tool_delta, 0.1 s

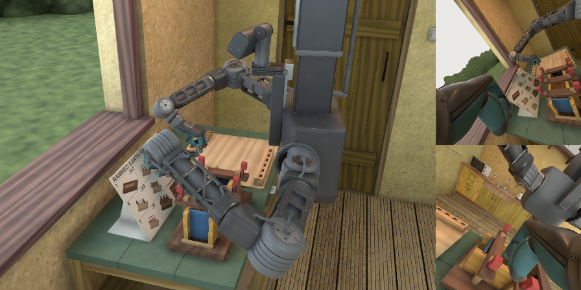R -67 847 1581, 20 98 -6, 93 -21 -30, 0, tips 21 44 80, 18 48 125, 6 43 75, -10 40 67. L -165 669 1104, -9 97 24, 31 26 -91, 0, tips 21 -44 80, 17 -48 125, 6 -43 75, -10 -40 66. Base. Camera 1104, 0 46 89, 100 0 0

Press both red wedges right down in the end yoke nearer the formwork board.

R499500505496500499500t500500500i500500500m500500500r500500500 L544469514500503511500t500500500i500500500m500500500r500500500 B500500500
